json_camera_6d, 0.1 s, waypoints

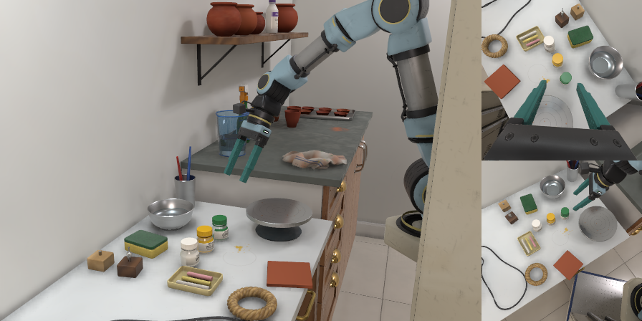R -12 35 1173, -40 92 -1, -57 -24 79, 62. Camera 549, 1 -96 -29
{"arm": {"position": [-0.012, 0.035, 1.173], "rotation": [-0.718, -0.323, -0.617, -0.569, -0.238, 0.787], "gripper": 0.062}}

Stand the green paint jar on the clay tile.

{"arm": {"position": [-0.015, 0.074, 1.194], "rotation": [-0.732, -0.311, -0.606, -0.554, -0.245, 0.795], "gripper": 0.062}}
